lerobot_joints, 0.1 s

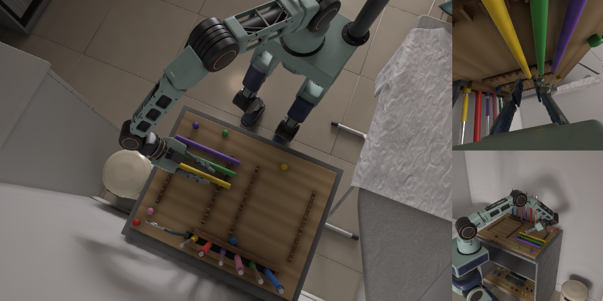R joints 17 64 -4 67 44 84 38, 571 7 86, -17 75 -64, -97 -22 0, 28. Torso joints 394. Base. Camera 647 159 1100, -17 -14 -97, -60 80 -1
{"j1.pos": 16.8, "j2.pos": 64.4, "j3.pos": -3.7, "j4.pos": 67.4, "j5.pos": 43.8, "j6.pos": 84.0, "j7.pos": 38.5, "grip.pos": 20, "t1.pos": 394.1, "forward.pos": 0.0, "left.pos": 0.0, "turn_left.pos": 0.0}

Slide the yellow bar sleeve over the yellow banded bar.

{"j1.pos": 16.9, "j2.pos": 65.5, "j3.pos": -3.6, "j4.pos": 67.0, "j5.pos": 43.8, "j6.pos": 83.4, "j7.pos": 38.0, "grip.pos": 20, "t1.pos": 394.0, "forward.pos": 0.0, "left.pos": -0.2, "turn_left.pos": 0.0}
